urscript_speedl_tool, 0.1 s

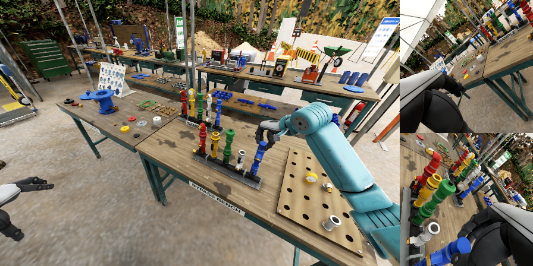R 251 393 435, 2 100 6, -22 -6 97, 24, tips 15 26 124, 24 64 125, 6 65 126. L -431 390 180, -1 97 26, 3 26 -97, 96, tips 15 12 123, 21 -106 124, 4 -106 125. Base. Head -8 38. Camera 619, 0 61 79, 100 0 0

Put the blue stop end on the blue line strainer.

speedl(in_tool([0.002, -0.001, 0.033, 0.00, 0.00, 0.00]), a=5) # right
rq_move(232) # right
set_thumb([0.006, -0.019, 0.009]) # right
set_index([0.000, 0.000, 0.000]) # right
set_middle([0.003, 0.015, 0.004]) # right
speedl(in_tool([0.000, 0.000, 0.000, 0.00, 0.00, 0.00]), a=5) # left
rq_move(0) # left
set_thumb([0.000, 0.000, 0.000]) # left
set_index([0.000, 0.000, 0.000]) # left
set_middle([0.000, 0.000, 0.000]) # left
set_base([0.000, 0.000, 0.00])
set_head([0.00, 0.00])
